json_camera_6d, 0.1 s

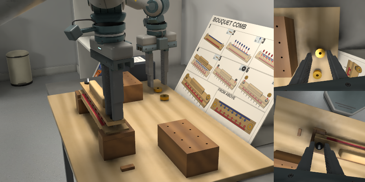R -52 47 786, 3 94 35, -47 -29 83, 28. L 70 -31 1175, 4 94 35, 88 -19 43, 42. Camera 441, -3 -94 -35
{"right": {"position": [-0.052, 0.047, 0.786], "rotation": [-0.881, 0.191, -0.432, -0.471, -0.294, 0.832], "gripper": 0.028}, "left": {"position": [0.070, -0.031, 1.175], "rotation": [-0.468, -0.292, 0.834, 0.883, -0.193, 0.428], "gripper": 0.042}}

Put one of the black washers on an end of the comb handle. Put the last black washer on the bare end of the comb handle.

{"right": {"position": [-0.052, 0.047, 0.786], "rotation": [-0.881, 0.191, -0.432, -0.471, -0.293, 0.832], "gripper": 0.032}, "left": {"position": [0.074, -0.015, 1.183], "rotation": [-0.468, -0.292, 0.834, 0.883, -0.192, 0.428], "gripper": 0.042}}
